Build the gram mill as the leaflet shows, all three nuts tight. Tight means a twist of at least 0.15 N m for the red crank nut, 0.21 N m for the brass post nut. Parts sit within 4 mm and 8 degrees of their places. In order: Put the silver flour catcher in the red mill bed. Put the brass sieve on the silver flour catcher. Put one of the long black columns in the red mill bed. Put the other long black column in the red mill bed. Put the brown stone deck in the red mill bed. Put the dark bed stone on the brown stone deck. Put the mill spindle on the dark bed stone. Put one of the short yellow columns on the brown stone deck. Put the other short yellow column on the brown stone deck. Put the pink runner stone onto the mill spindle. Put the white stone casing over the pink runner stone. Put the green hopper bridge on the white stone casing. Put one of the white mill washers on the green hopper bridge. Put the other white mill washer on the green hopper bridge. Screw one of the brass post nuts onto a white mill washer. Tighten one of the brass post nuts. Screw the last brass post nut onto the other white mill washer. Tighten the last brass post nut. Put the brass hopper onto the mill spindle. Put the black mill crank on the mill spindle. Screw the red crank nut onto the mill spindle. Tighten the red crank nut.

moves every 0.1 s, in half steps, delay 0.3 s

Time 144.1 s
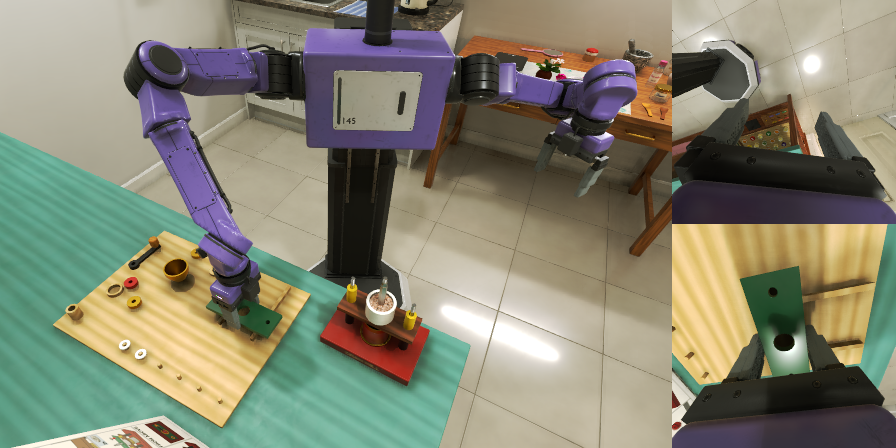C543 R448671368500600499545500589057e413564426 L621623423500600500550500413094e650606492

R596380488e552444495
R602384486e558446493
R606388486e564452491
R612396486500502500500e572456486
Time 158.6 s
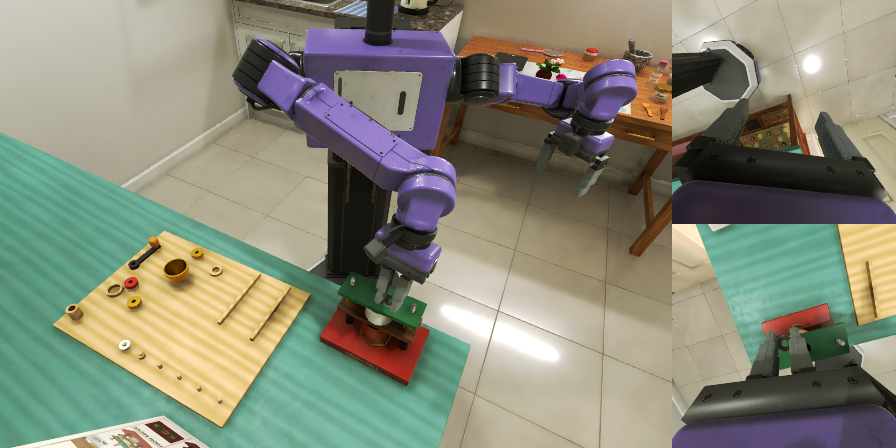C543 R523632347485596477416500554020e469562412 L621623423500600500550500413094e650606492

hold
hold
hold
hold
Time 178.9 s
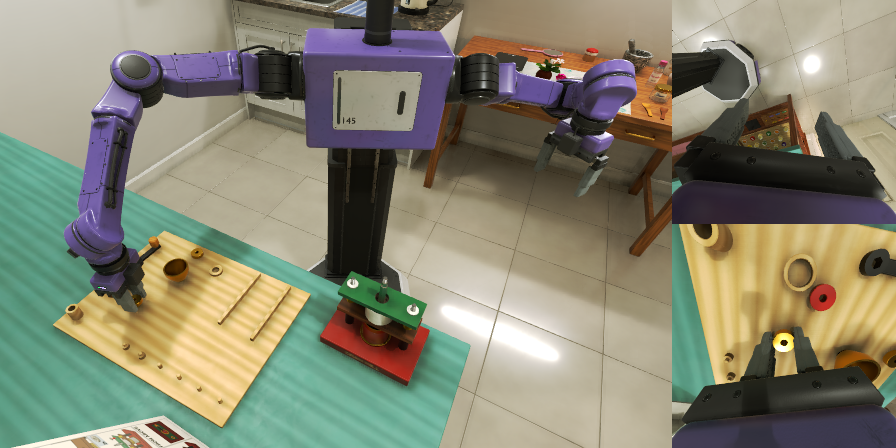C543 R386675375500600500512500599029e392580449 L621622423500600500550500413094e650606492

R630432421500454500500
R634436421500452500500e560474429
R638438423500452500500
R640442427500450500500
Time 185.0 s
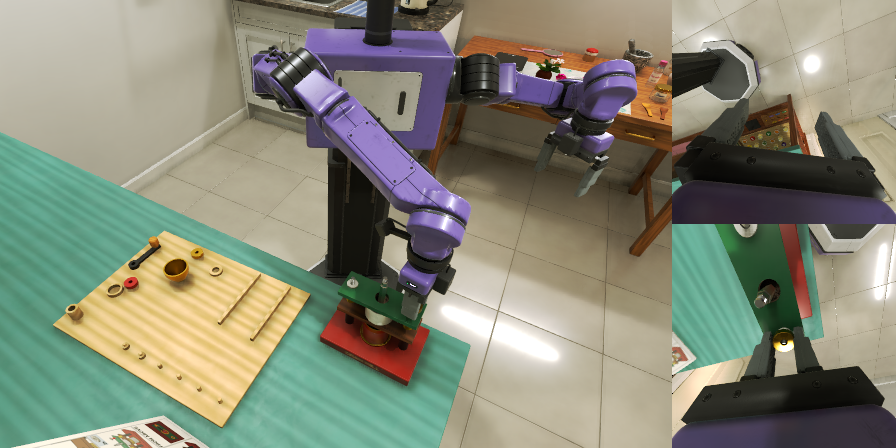C543 R532641351500600500573500569028e481564414 L621623423500600500550500413094e650606492

R500502502500664500500e502500500
R500502502500664500500e500502500
R500502502500664500500e498502498
R500502502500664500500e498502500
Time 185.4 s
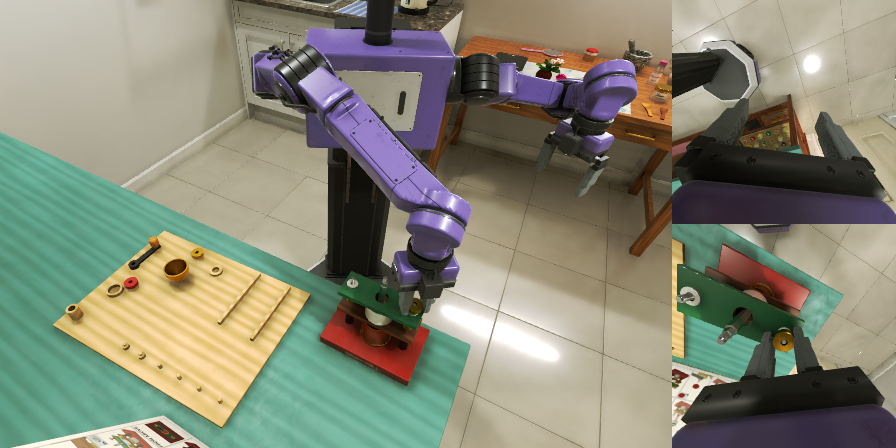C543 R532641351500600500600500492028e482564415 L621623423500600500550500413094e650606492

R500502502500664500500
R502502502500658500500
R502502502500618500500
R502502502500564500512
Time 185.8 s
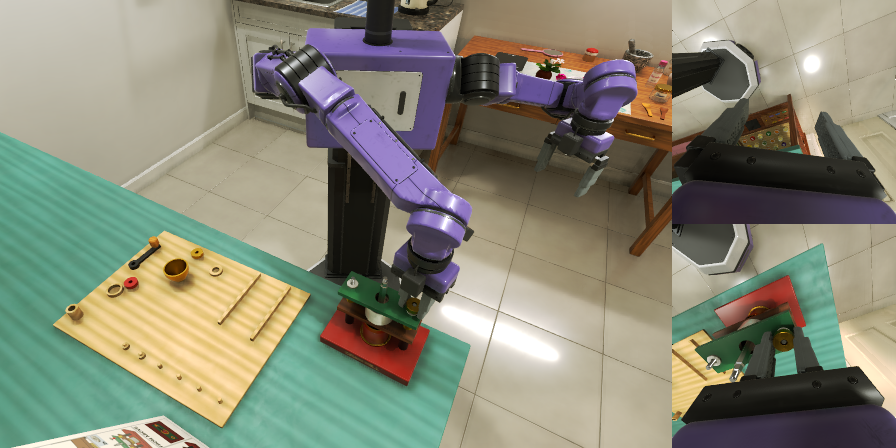C543 R532641351500600500561500420028e482564415 L621623423500600500550500413094e650606492

R500502502500484500500e492504494
R500502502500416500500
R498498500500368500500
R498500500500344498500
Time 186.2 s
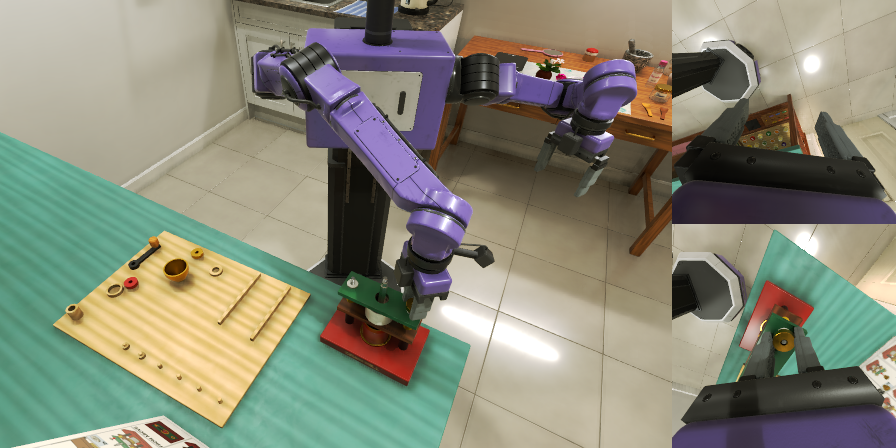C543 R532641351500600500519500402040e484563416 L621623423500600500550500413094e650606492

R500498500500334498500
R500500500500332500500e472520485
R500500500500330500500
R498500500500330500500
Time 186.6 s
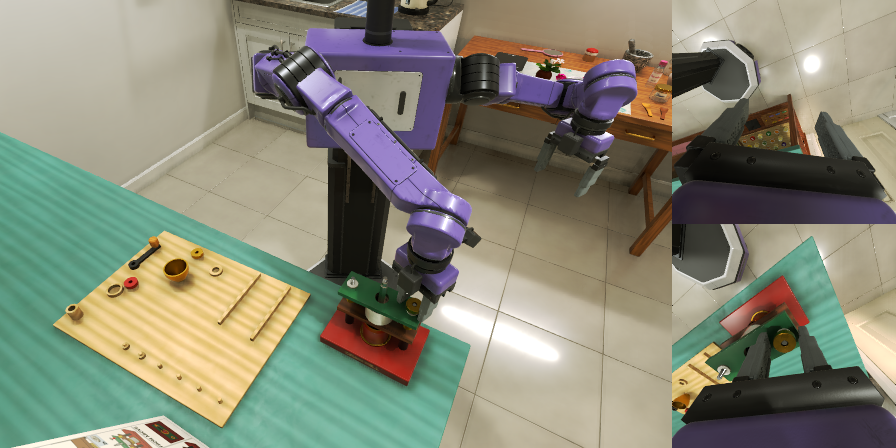C543 R532641351500600500571500429040e481564414 L621623423500600500550500413094e650606492

R498500500500330500500
R498500500500330500500
R498500500500330500500e480526486
R500500500500330500500
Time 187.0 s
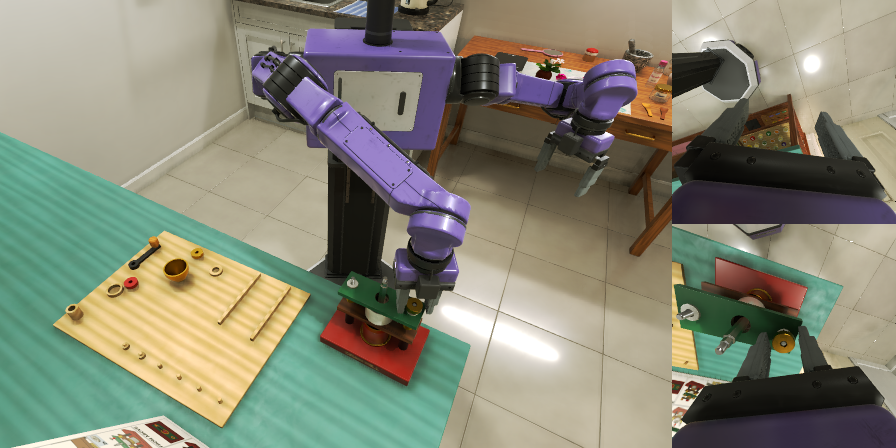C543 R532641351500600500598500519040e476568412 L621623423500600500550500413094e650606492

R498500498500330500500
R500500498500330500500e484530490
R498500498498330500500
R500500500498330500500
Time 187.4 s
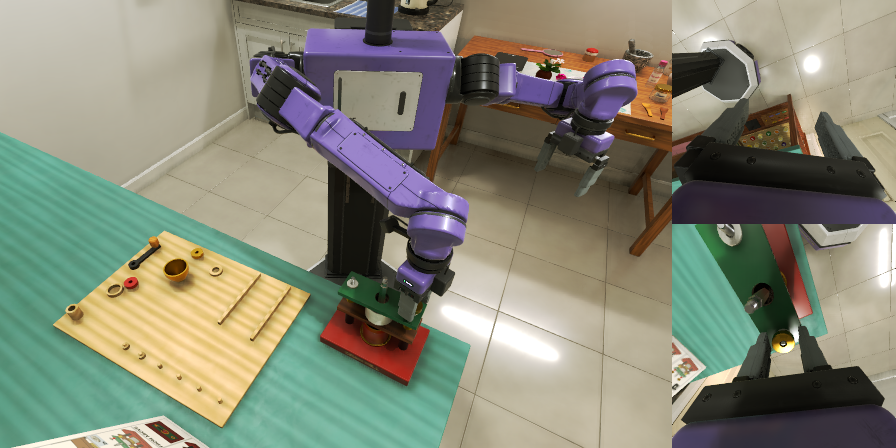C543 R532641351500600500558500581040e474570410 L621623423500600500550500413094e650606492

R500500500498330500500e484530490
R500500500500330500500
R500498500500330500500
R500500498500330500500
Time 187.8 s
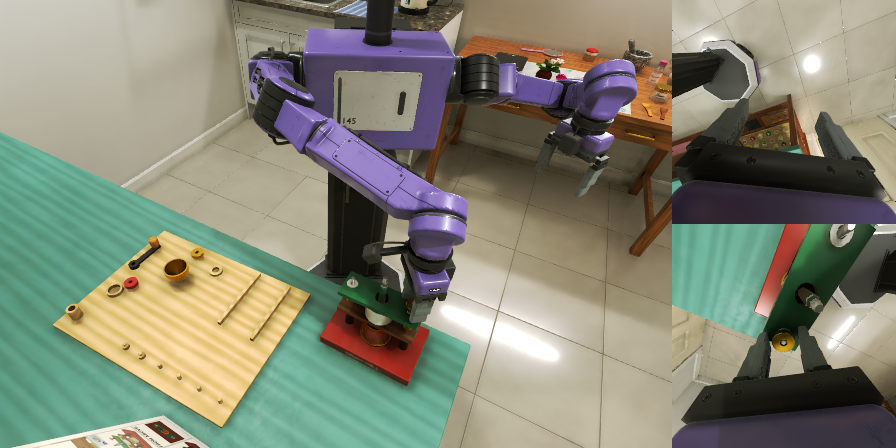C543 R532641351500600500465500594040e471575409 L621623423500600500550500413094e650606492

R500500500500328500500e494530494
R500500500500328500500
R500500500500330500500
R500500498500330500500e496528498
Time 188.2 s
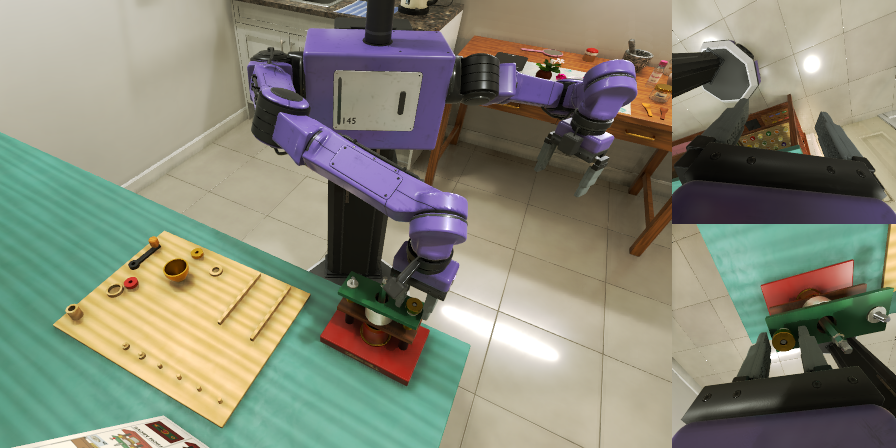C543 R532641351500600500406500534040e470580408 L621623423500600500550500413094e650606492

R500500500500330500500
R500500500500338500500
R500500500500378500500
R500500500500426500500
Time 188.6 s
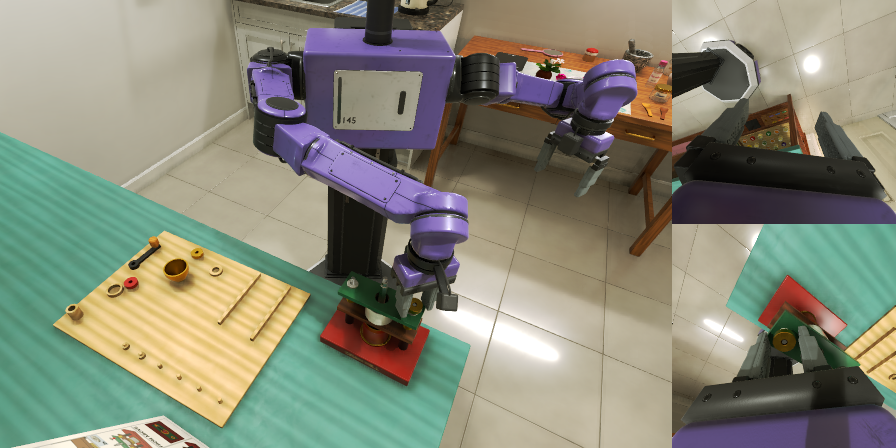C543 R532641351500600500414500450040e470584407 L621623423500600500550500413094e650606492

R500500500
hold
hold
hold
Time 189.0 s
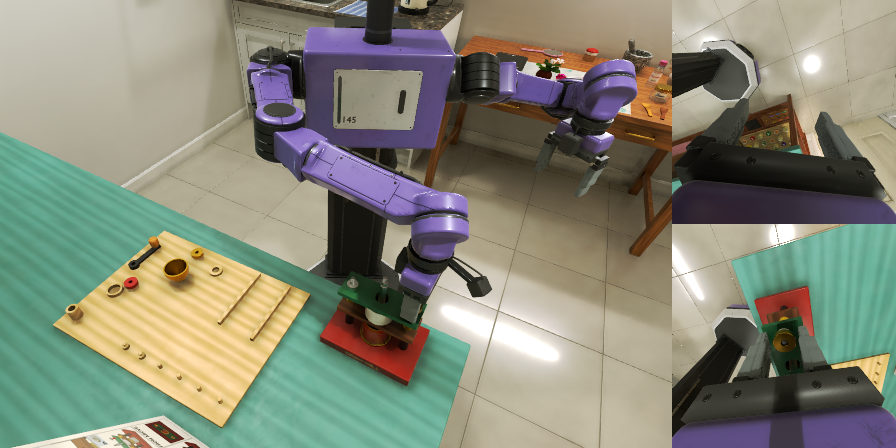C543 R532641351500600500450500413040e470585407 L621623423500600500550500413094e650606492

hold
R500500500500548500460e498500502
R500500500500596500500
R500500500500640500500
R500500502500660500500e502478502
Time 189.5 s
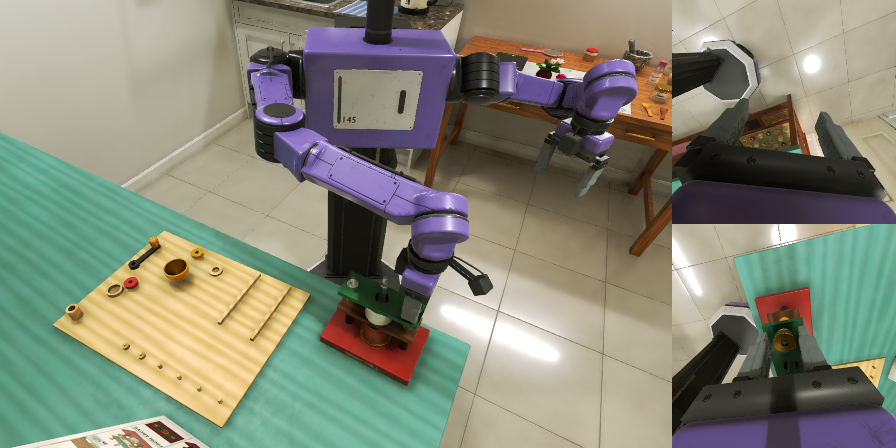C543 R532641351500600500449500414036e470585407 L621623423500600500550500413094e650606492

R500500502500666500500
R500500502500668500500
R500500502500670500500e502476504
R500500502500670500500
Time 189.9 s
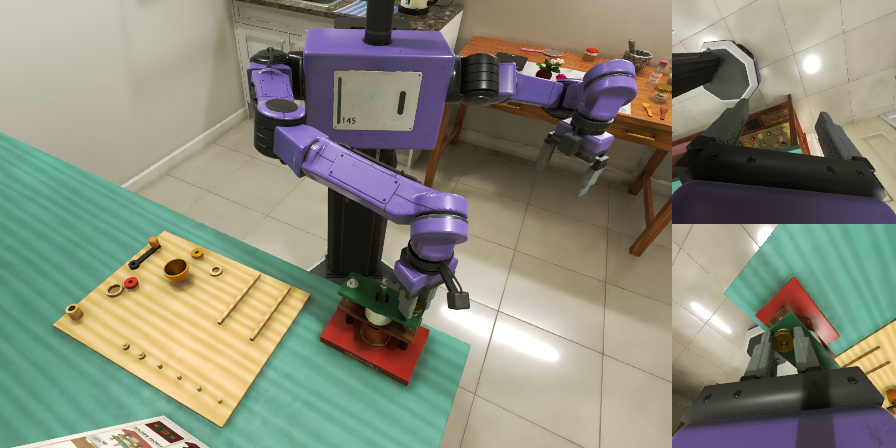C543 R532641351500600500405500470029e470583407 L621623423500600500550500413094e650606492

R500500502500672500500
R500500502500670500500e506474506
R500500502500670500500
R500500502500670500500
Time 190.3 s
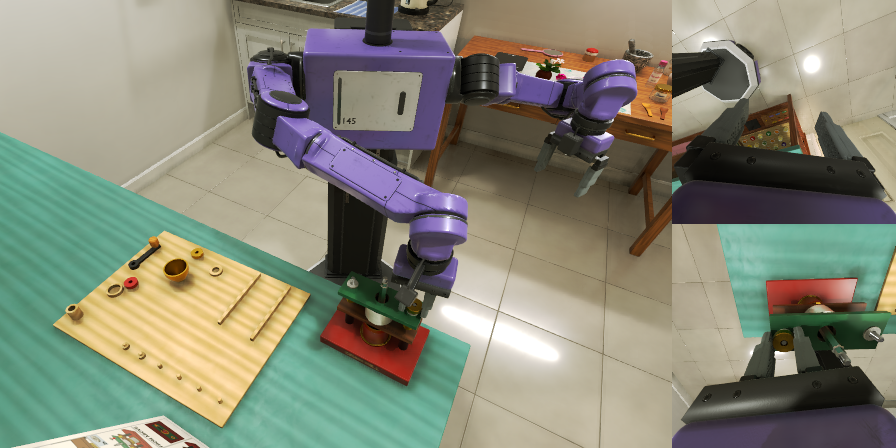C543 R532642351500600500415500553029e470579408 L621623423500600500550500413094e650606492

R500500502500670500500e510472508
R500500502500672500500
R500500502500672500500
R500500502500672500500e516476508
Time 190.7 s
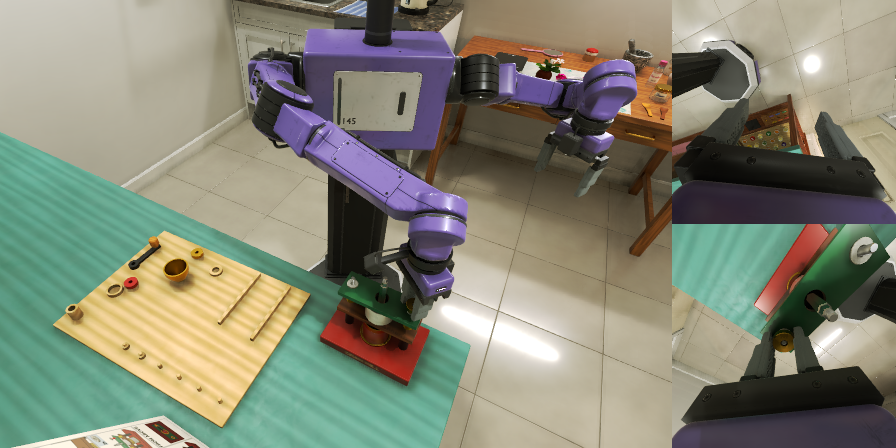C543 R532642351500600500486500599029e472575409 L621623423500600500550500413094e650606492

R500500502500670500500
R500500502500670500500
R500500502500670500500
R500500502500670500500e520480512
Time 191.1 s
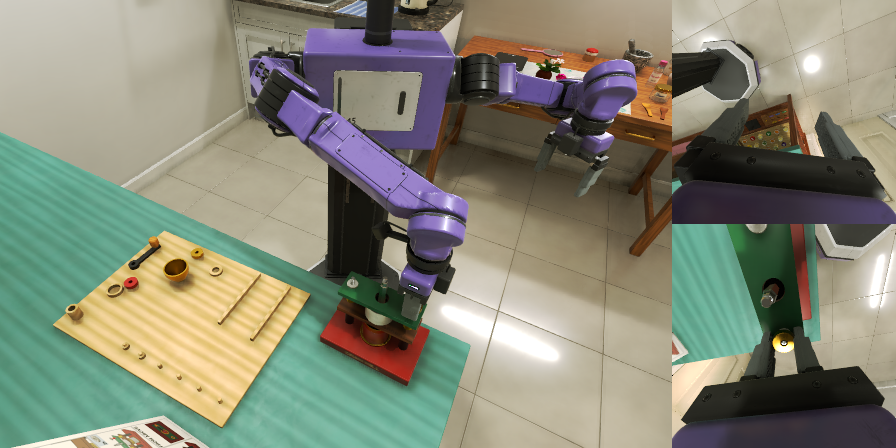C543 R532642351500600500567500574029e474571410 L621623423500600500550500413094e650606492

R500500502500670500500
R500500502500670500500
R500500502500670500500
R500500502500670500500
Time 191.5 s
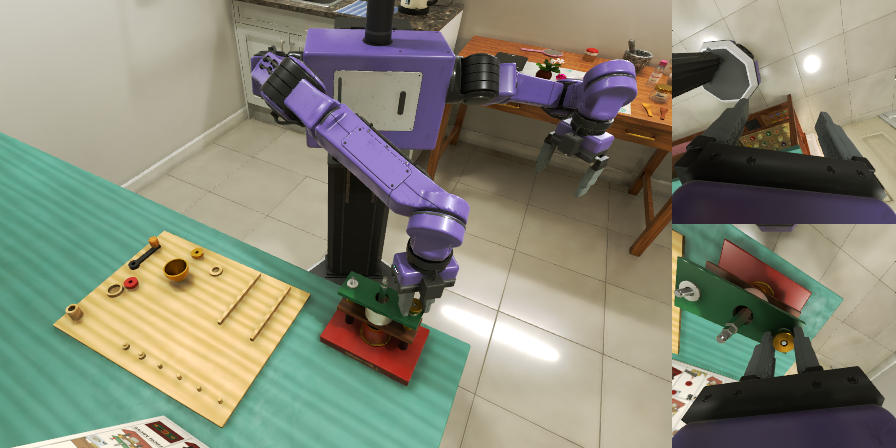C543 R532642351500600500600500497029e477567412 L621623423500600500550500413094e650606492

R500500502500672500500e526486513
R500500502500664500500
R500500502500624500500
R500500502500566500511
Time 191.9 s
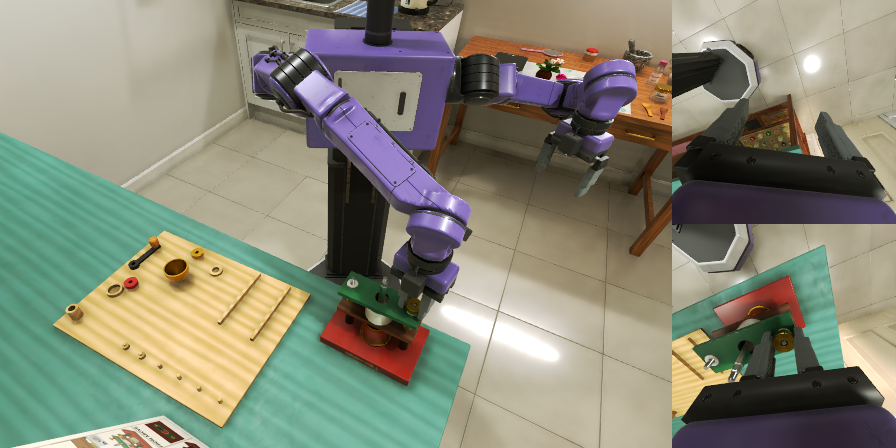C543 R532642351500600500562500422029e481564414 L621623423500600500550500413094e650606492

R500500502500486500500
R500500502500416500500
R498498500500368500500
R498500500500342500500e470514485
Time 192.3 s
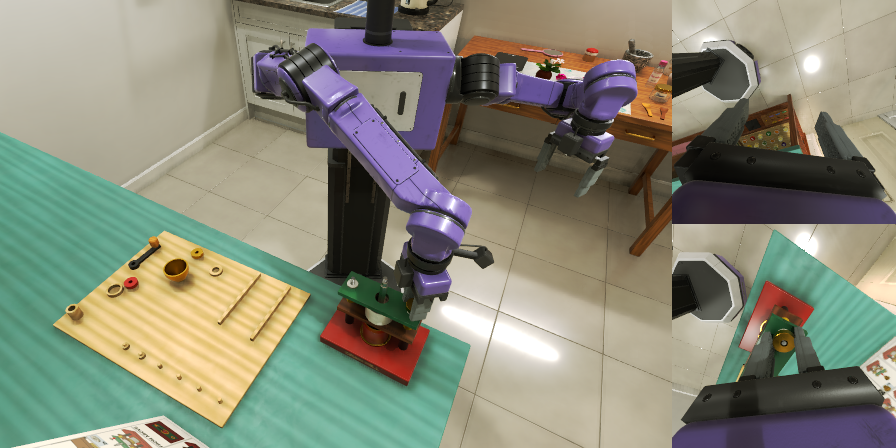C543 R532642351500600500519500402040e483563416 L621623423500600500550500413094e650606492

R498500500500334500500
R500500500500330500500
R498500500500330500500
R500498500500330500500
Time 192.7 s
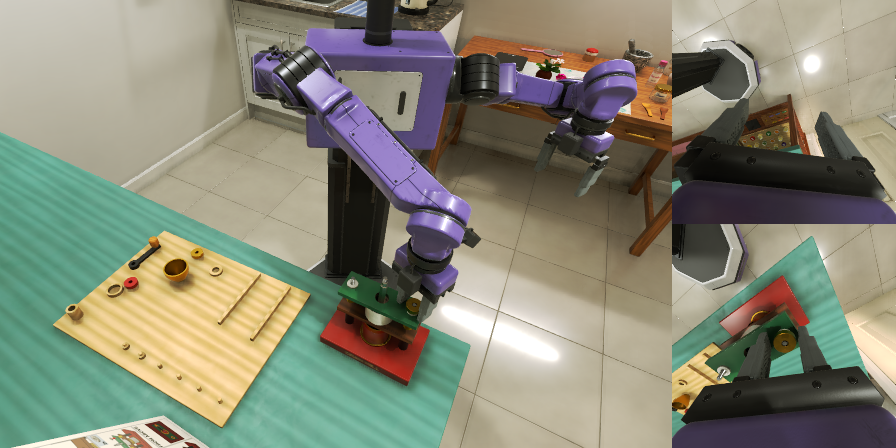C543 R532642351500600500578500437040e480565414 L621623423500600500550500413094e650606492

R500500500500330500500e476526485
R500500500500330500500
R498500498500330500500
R498500498500330500500
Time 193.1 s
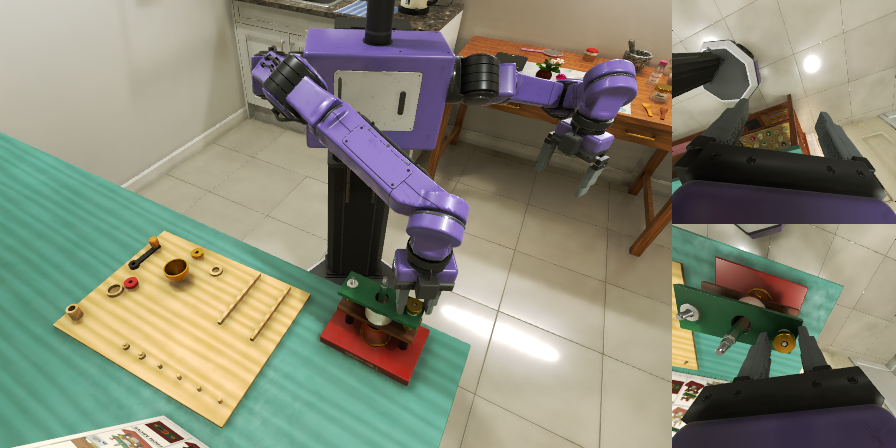C543 R532642351500600500598500519040e476568412 L621623423500600500550500413094e650606492

R498500498500330500500e484528488
R500500500500330500500
R500500498500330500500
R500500498498330500500e486530490
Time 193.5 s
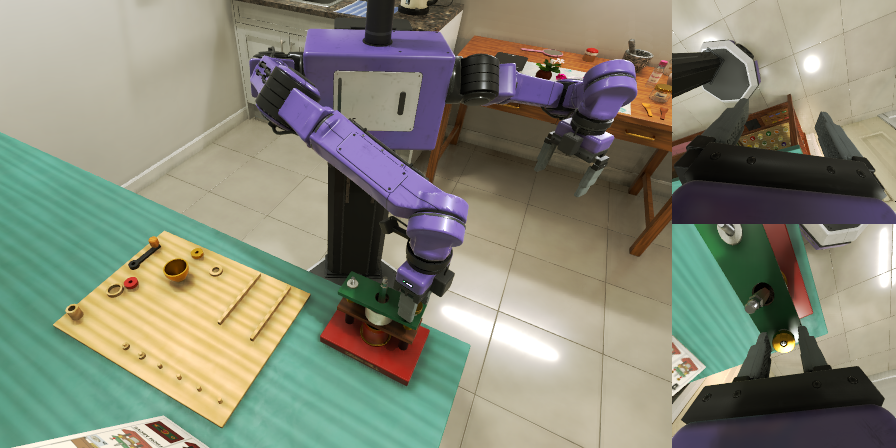C543 R532642351500600500549500587040e473572410 L621622423500600500550500413094e650606492

R500500498498330500500
R500500500498330500500
R500500500500330500500e490530494
R500500500500330500500
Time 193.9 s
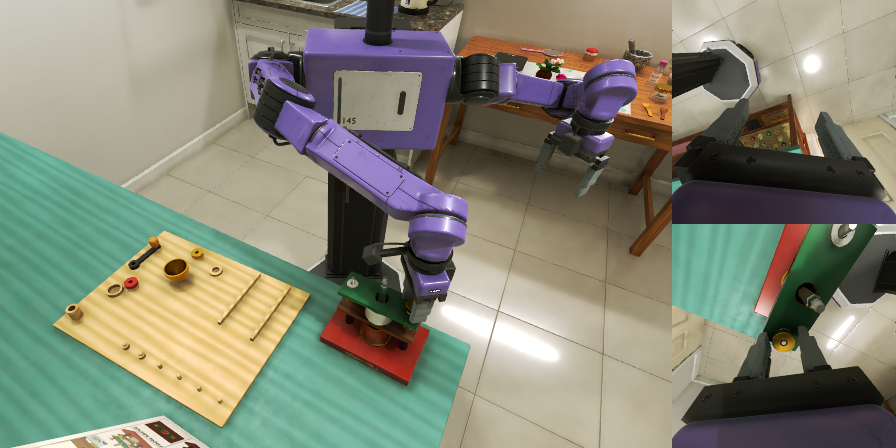C543 R532642351500600500465500594040e471576408 L621623423500600500550500413094e650606492

R500500500500330500500
R500500500500330500500e494530496
R500500500500330500500
R500500500500330500500
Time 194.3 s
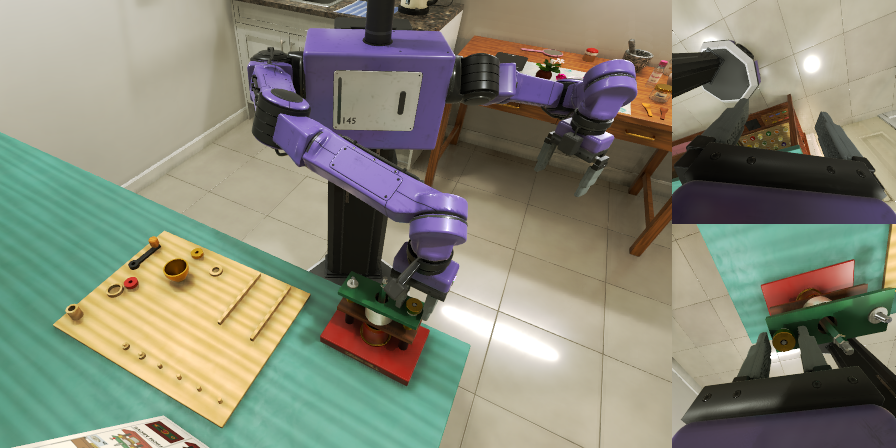C543 R532642351500600500406500534040e470580408 L621623423500600500550500413094e650606492

R500500500500330500500e496530498
R500500500500338500500
R500500500500378500500
R498500500500424500500
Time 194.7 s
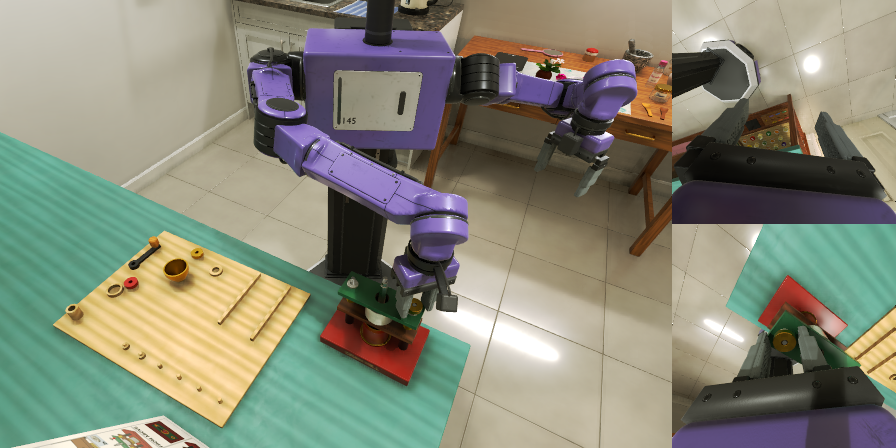C543 R532642351500600500414500450040e470584407 L621623423500600500550500413094e650606492

hold
hold
hold
hold
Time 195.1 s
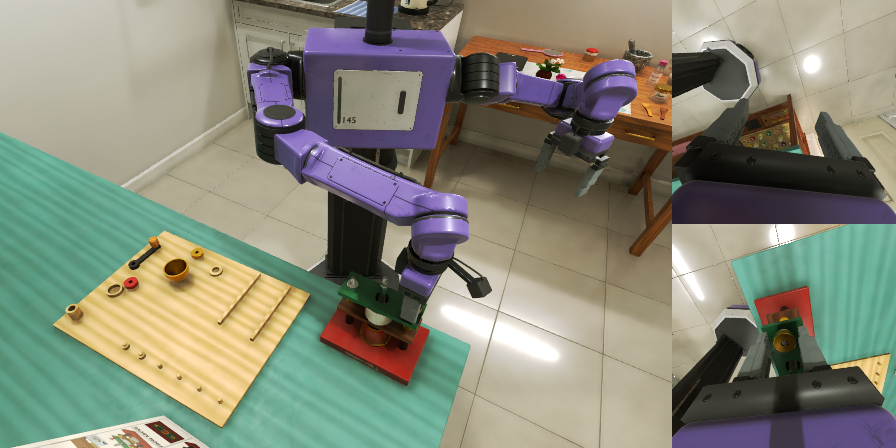C543 R532642351500600500451500413040e470586407 L621623423500600500550500413094e650606492

hold
R500500500500548500460
R500500500500598500500
R500500500500640500500e502480502
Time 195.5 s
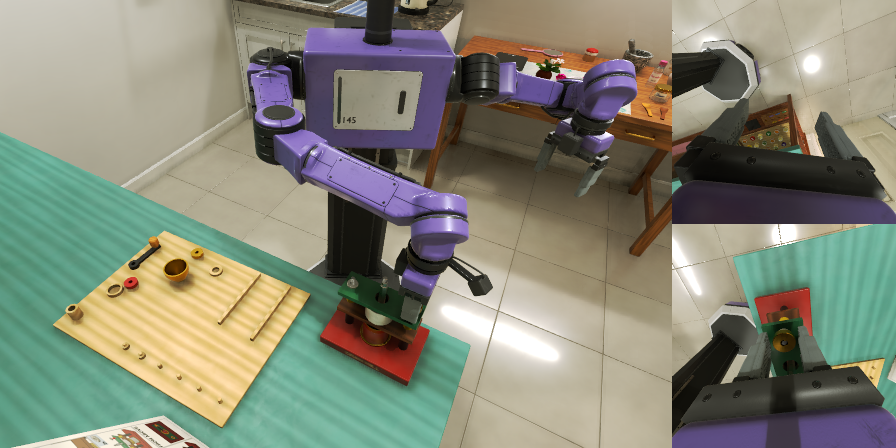C543 R532642351500600500452500412040e469586407 L621623423500600500550500413094e650606492

R500500500500660500500
R500500500500666500500
R500500500500670500500e504478502
R500500500500670500500
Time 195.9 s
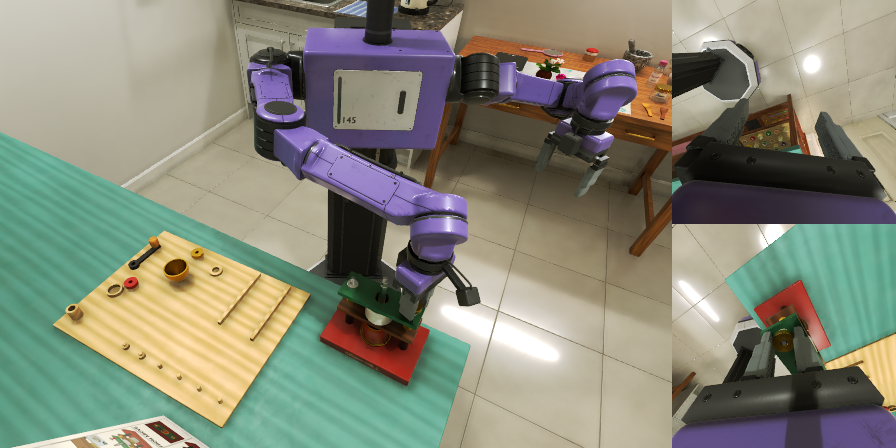C543 R532642351500600500413500450029e470584407 L621623423500600500550500413094e650606492

R500500500500672500500
R500500500500672500500
R500500500500672500500e504474506
R500500500500670500500
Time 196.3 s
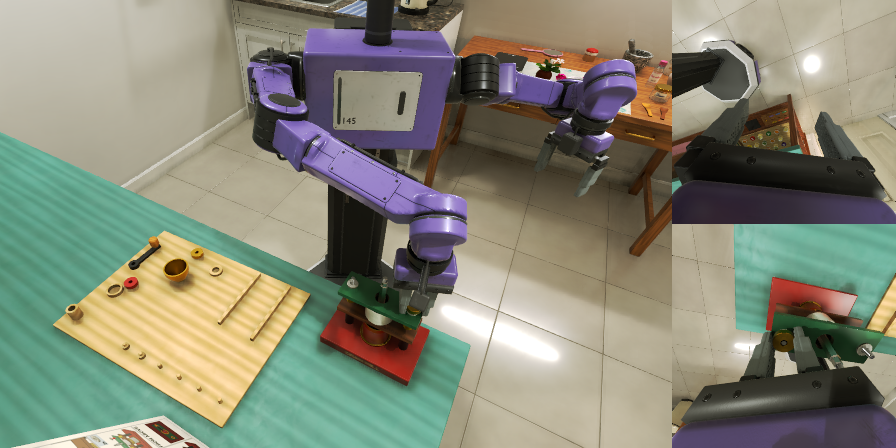C543 R532642351500600500406500534029e470580408 L621622423500600500550500413094e650606492

R500500502500670500500
R500500502500670500500
R500500502500670500500e510474508
R500500502500670500500
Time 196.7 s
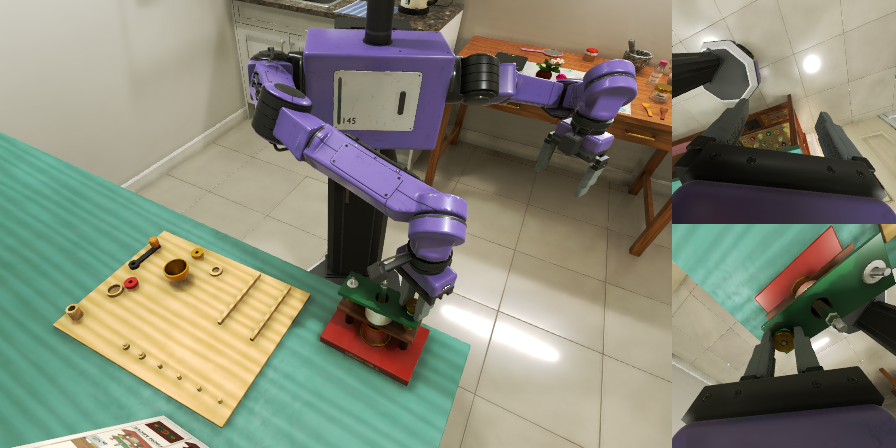C543 R532642351500600500465500594029e471576408 L621623423500600500550500413094e650606492

R500500502500670500500
R500500502500672500500
R500500502500672500500e520476512
R500500502502672500500
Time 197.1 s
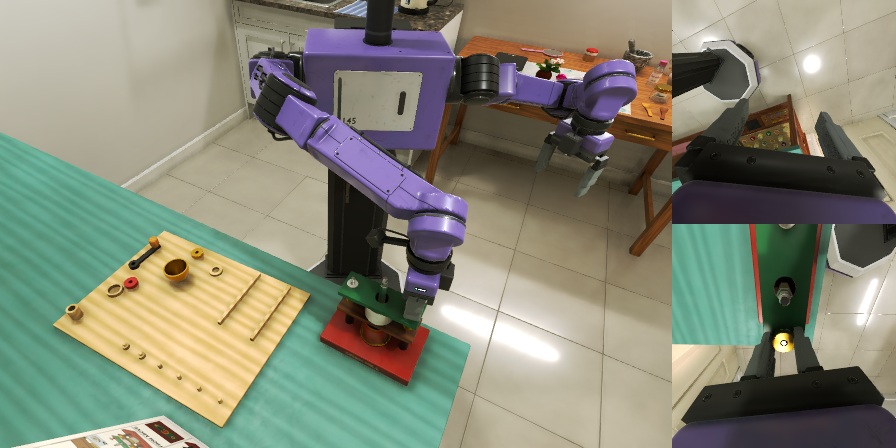C543 R532642351500600500549500587029e473572410 L621623423500600500550500413094e650606492

R500500502502670500500
R500500502500670500500
R500500502500670500500e522480514
R500500502500670500500
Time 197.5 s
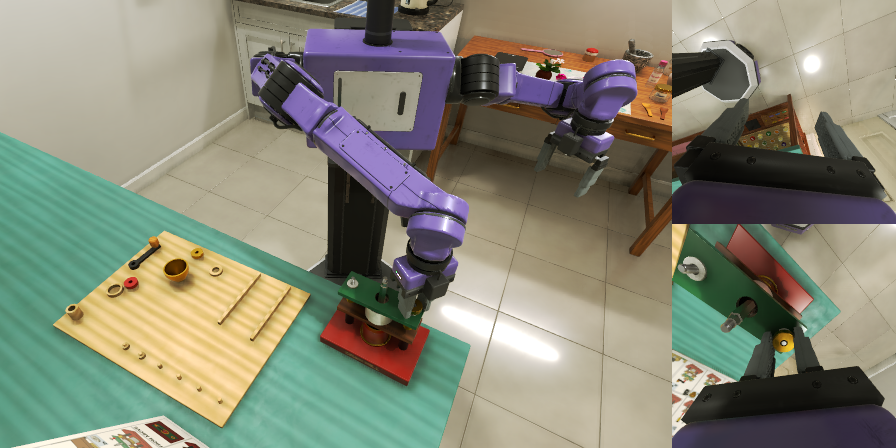C543 R532642351500600500598500518029e476568412 L621623423500600500550500413094e650606492

R500500502500670500500
R500500502500670500500
R500500502500662500500
R500500502500624500500
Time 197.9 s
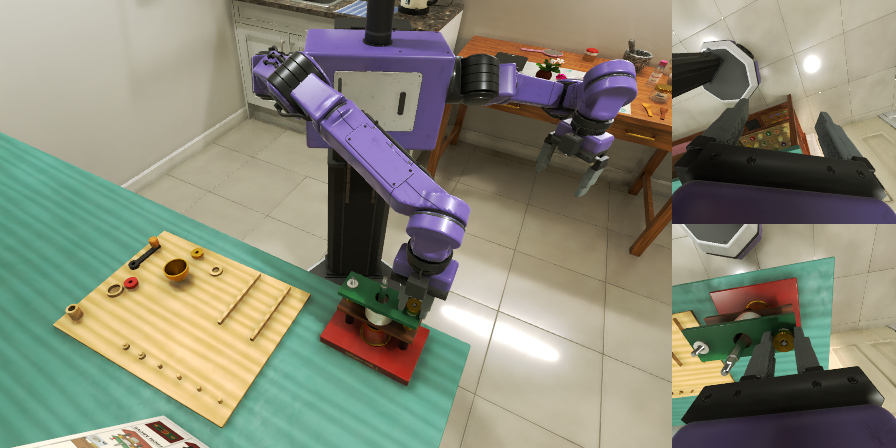C543 R532642351500600500577500437029e480565414 L621623423500600500550500413094e650606492

R500500502500568500511e508496504
R500500502500486500500
R500500502500416500500
R498500500500368500500
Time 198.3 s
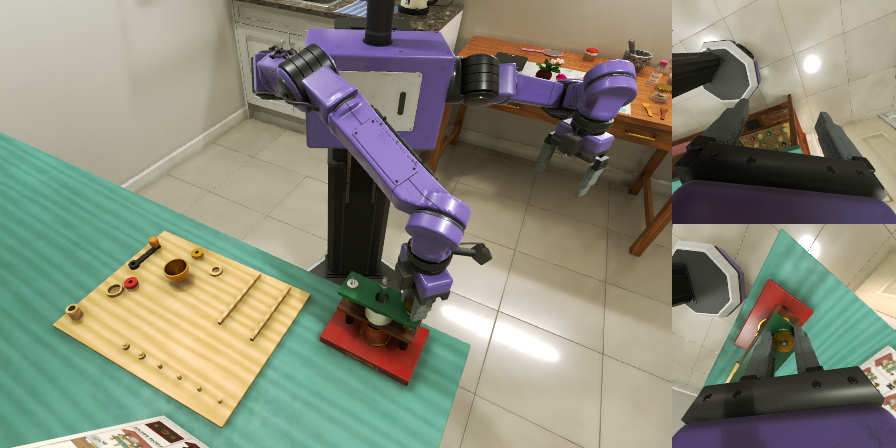C543 R532642351500600500518500402029e484563416 L621623423500600500550500413094e650606492

R498500500500344500500e476516483
R498500500500334500500
R500500500500330500500
R498498500500330500500e472522485
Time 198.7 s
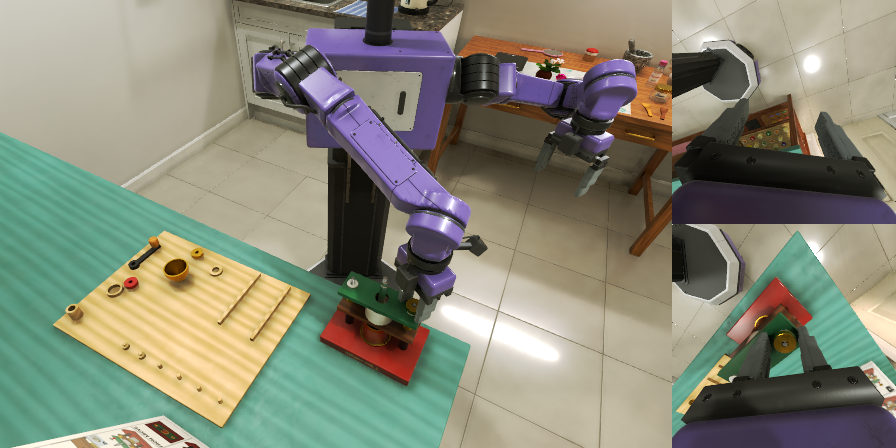C543 R532642351500600500563500422040e481565414 L621623423500600500550500413094e650606492

R500498500500330500500
R500500498500330500500
R498500498500330500500
R498500498500330500500e478526488
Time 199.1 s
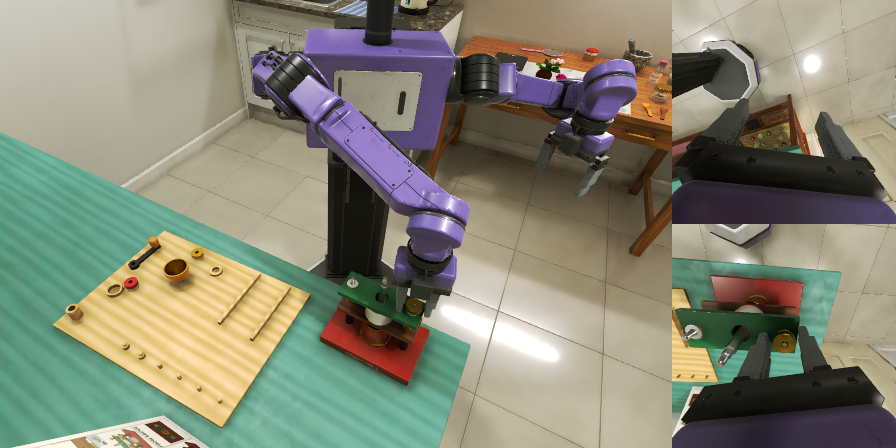C543 R532642351500600500600500497040e477568412 L621623423500600500550500413094e650606492

R500500500500330500500
R500500500500330500500
R500500500500330500500
R498500498500330500500e484530490
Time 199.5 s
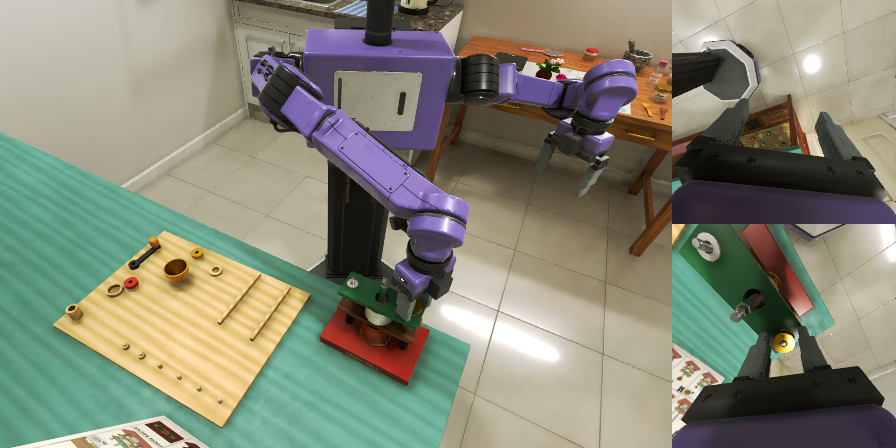C543 R532642351500600500567500575040e474571410 L621623423500600500550500413094e650606492

R500500498500330500500
R500500498500330498500
R500500500500330498500
R500500500500330500500e488528494
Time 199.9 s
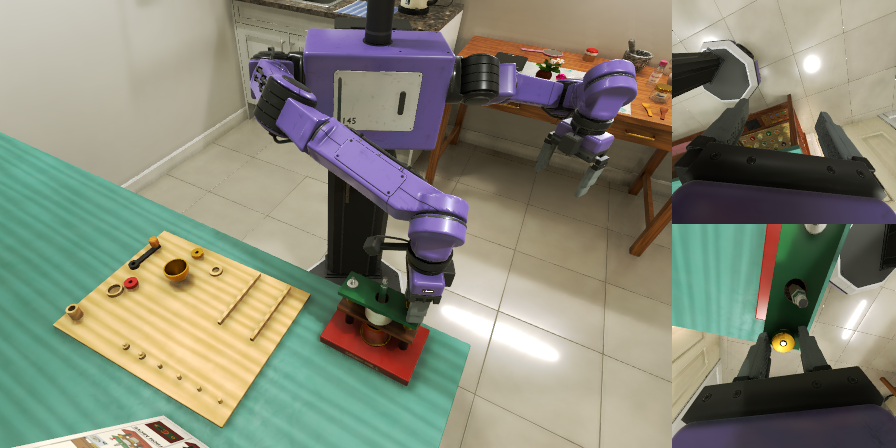C543 R532642351500600500486500599040e472575409 L621623423500600500550500413094e650606492

R500500500498330500500
R500500500498330500500
R500500500498330500500e494530494
R500500500500330500500
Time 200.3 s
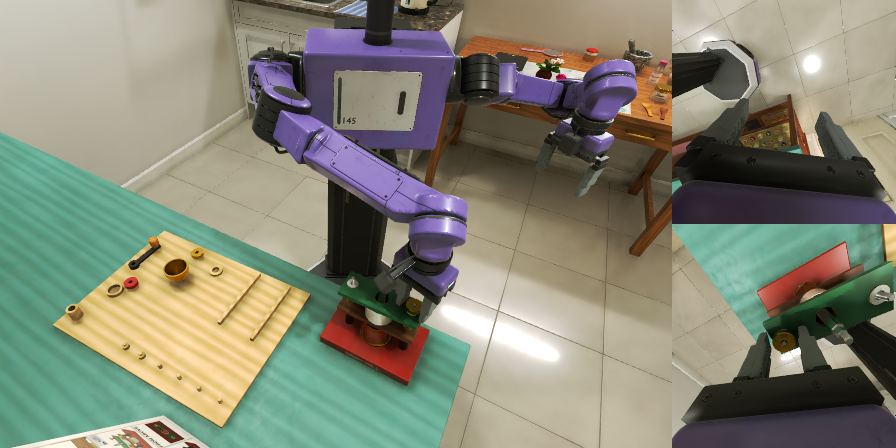C543 R532642351500600501415500553040e471579408 L621622423500600500550500413094e650606492

R500500500500328500500
R500500500500330500500e496528498
R500500500500338500500
R498500500500378500500
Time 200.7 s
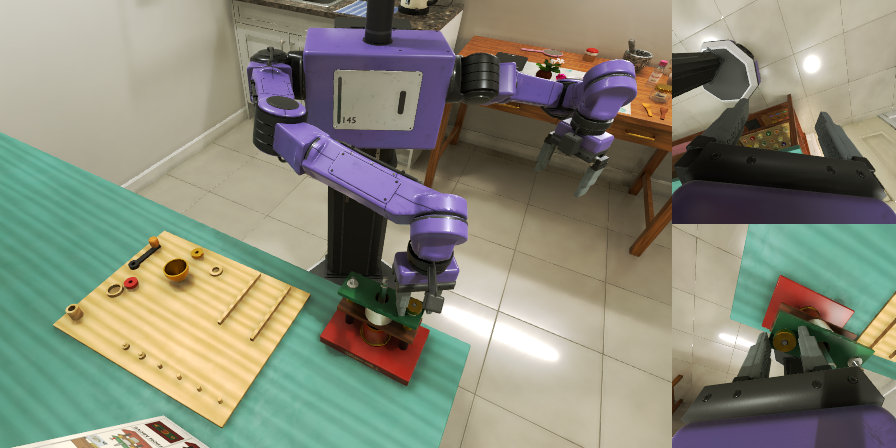C543 R532642351500600500405500470040e470583407 L621623423500600500550500413094e650606492

R498500500500424500500
hold
hold
hold
